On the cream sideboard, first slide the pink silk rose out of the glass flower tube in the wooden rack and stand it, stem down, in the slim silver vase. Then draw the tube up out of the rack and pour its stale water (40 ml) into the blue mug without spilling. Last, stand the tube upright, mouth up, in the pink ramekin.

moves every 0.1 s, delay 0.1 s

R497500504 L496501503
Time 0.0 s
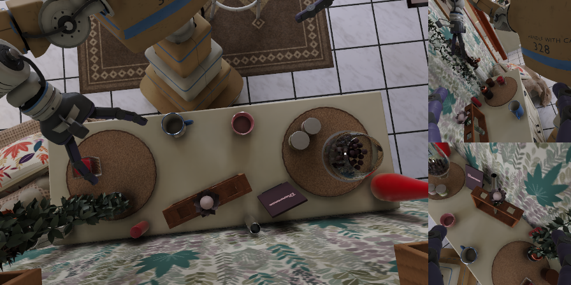C584 R453645261547579460438496421126t500426646i500574647e365608294 L539634337409530472486542590126t500575646i500426647e585625420

R498497505 L494501503501501502500
R500498504501501498500 L495501503
R503500502503503495500
R506500501505505492500
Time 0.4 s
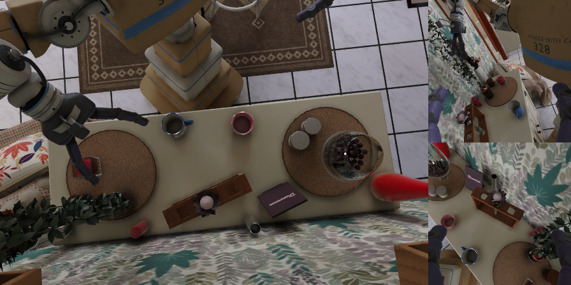C584 R454645261548578460438498422126t500426646i500574647e365608294 L538634337408529472486541590126t500575646i500426647e585625420

R510500499506507489500
R514500498508509486500
R518500498511511482500e512501484
R521500497515514479500
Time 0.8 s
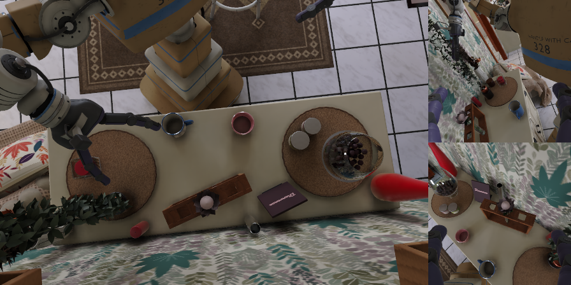C584 R460645259557573462430518430126t500426646i500574647e366612290 L538634337408529472486541590126t500575646i500426647e585625420

R523499497518516476500
R526498497522518473500
R526497496525519471500
R525497495529520469500
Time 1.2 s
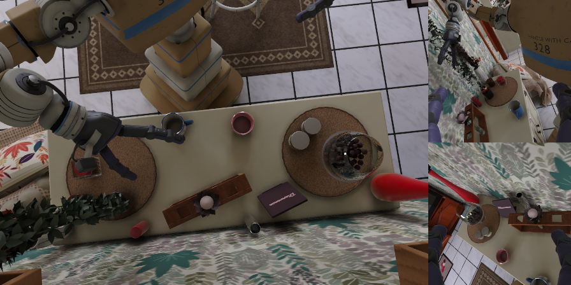C584 R473644256571561466430559459126t500426646i500574647e368620283 L538634337408529472486541590126t500575646i500426647e585625420

R524497495533521467500
R523496494538522465500
R520496493543522464500
R516497491548523461500e514534490
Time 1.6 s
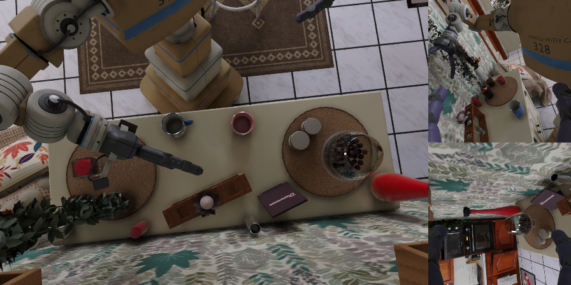C584 R487641252585540467464592517126t500426646i500574647e374634273 L538634336408529472486541590126t500575646i500426647e585625420

R512500487550523460500e512539492
R508504484553522459500e512537496
R505508481557522457500e511534498
R500513479558521457500e512532499
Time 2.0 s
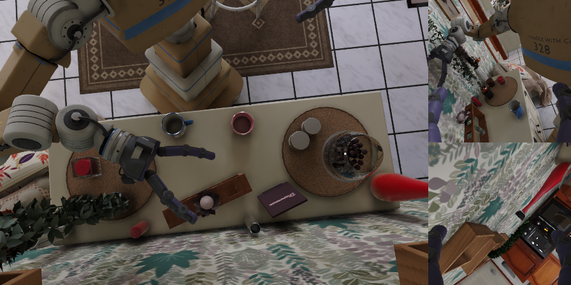C584 R495639244589516458527555579126t500426646i500574647e379650270 L538634336408529472486541590126t500575646i500426647e585626420

R496519477560522455500e515533499
R493524477561522454500e520535499
R491530479559522455500e525542499
R490536482557522455500e531549501
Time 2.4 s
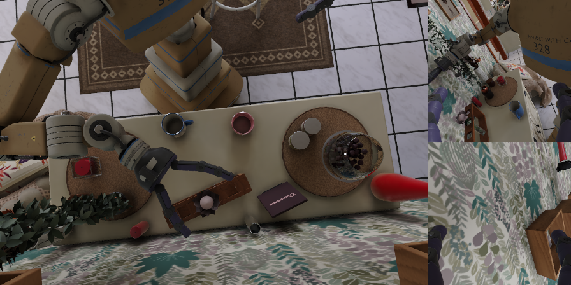C584 R496647234580507440556454569126t500426646i500574647e380657272 L538634337408529472486541590126t500575646i500426647e585625420

R490542487556523456500e535554503
R490548493555525457500e537554506
R490547498551525459500e538549509
R491543501546525462500e536542510
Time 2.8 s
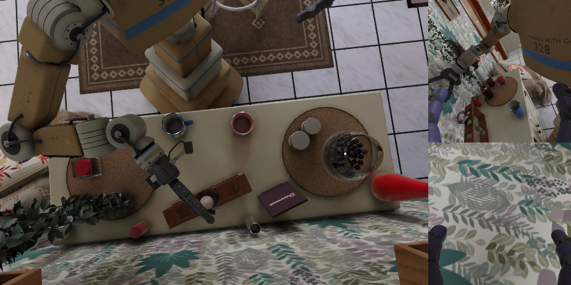C584 R493666228563518425517402491126t500426646i500574647e387673274 L538634336408529472486541590126t500575646i500426647e585626420

R492541504542525464500e535537511
R492539507539525466500e534532511
R493538511535524470500e532528510
R494536513531523474500e531525510
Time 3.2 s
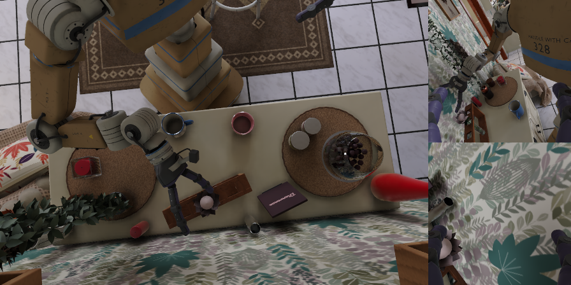C584 R491683230550537422459430441126t500426646i500574647e394686280 L538634337408529472486541590126t500575646i500426647e585625420

R495534515528523477500e531523510
R496530515525521480500e530521511
R497526515521519482500e529519511
R498522515518516485500e527517510
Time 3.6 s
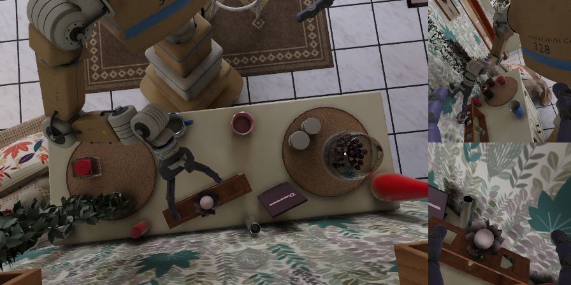C584 R489697235541554426425475440126t500426646i500574647e399693284 L538634337408529472486541590126t500575646i500426647e585625420

R498518514515514489500e526515509
R498514511511510492500e524512507
R498510508507508495500e522510505
R498506505504504497500e520508503
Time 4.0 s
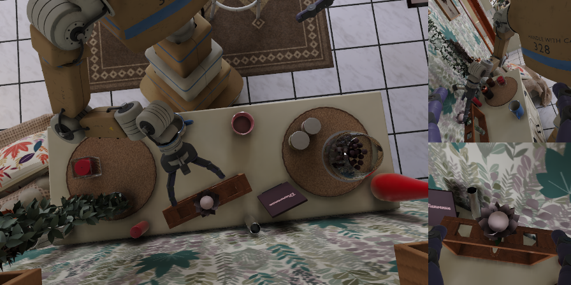C584 R489704240537562431413498451126t500426646i500574647e403697288 L538634337408529472486541590126t500575646i500426647e585625420

Re519506502
hold
hold
hold
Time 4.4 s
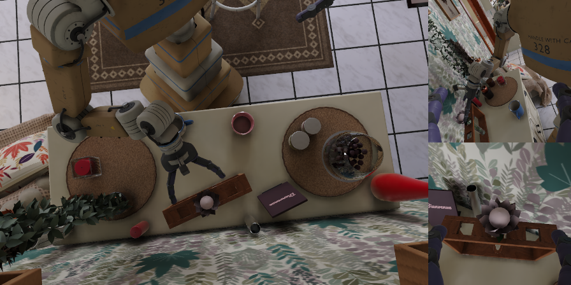C584 R489705241537563432412501453126t500426646i500574647e403697288 L538634337408529472486541590126t500575646i500426647e585625420

hold
R497501503
hold
R498501503
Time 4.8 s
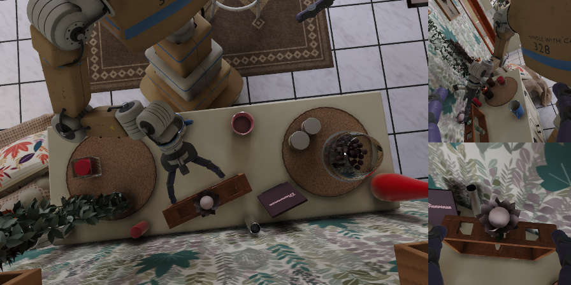C584 R489705241537563432412500453126t500426646i500574647e403697288 L538634337408529472486541590126t500575646i500426647e585625420

hold
hold
R499501501t500501500i500499500
R501505497t500512500i500488500
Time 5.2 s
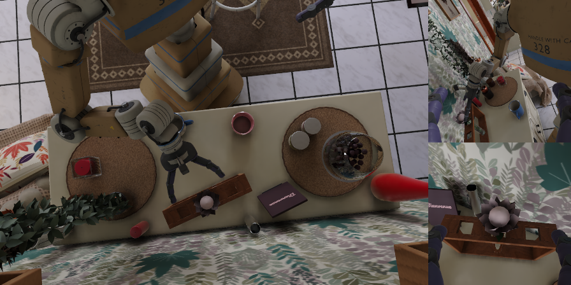C584 R489705241537563432412500453126t500426646i500574647e403697288 L538634337408529472486541590126t500575646i500426647e585625420

R503510491
R505515485t500510499i500489499
R507518482t500507499i500490499
R507517482t500506500i500489500
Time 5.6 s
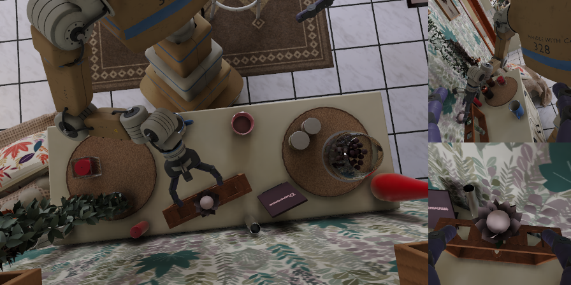C584 R491709236536563432412500453105t500439646i500560647e404699290 L538634337408529472486541590126t500575646i500426647e585625420

R506514486t500506500i500488500
R504509491t500506500i500488500
R502506495t500507500i500488500
Rt500508500i500488500
